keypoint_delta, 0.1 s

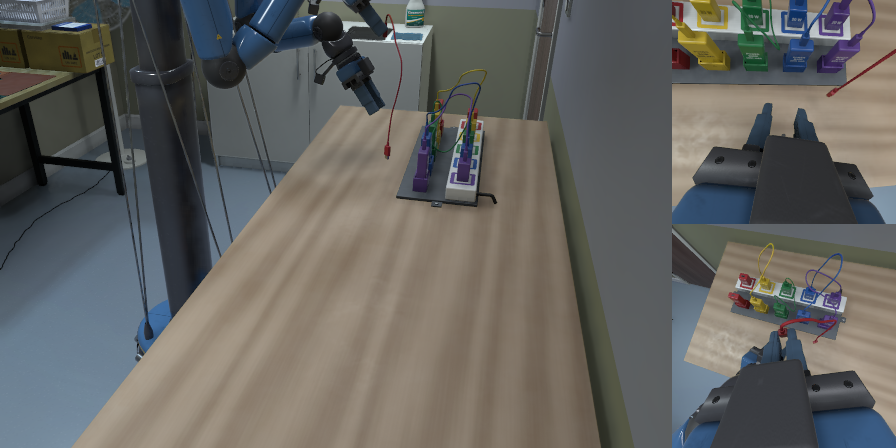R 100 278 1461, 63 77 12, 19 0 -98, 12. L 100 476 1497, 53 81 -24, -41 -1 -91, 34. Base. Camera 1478, 0 48 88, 100 0 0

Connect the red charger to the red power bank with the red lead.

R500500501502500488498500511 L500500501 B492545500
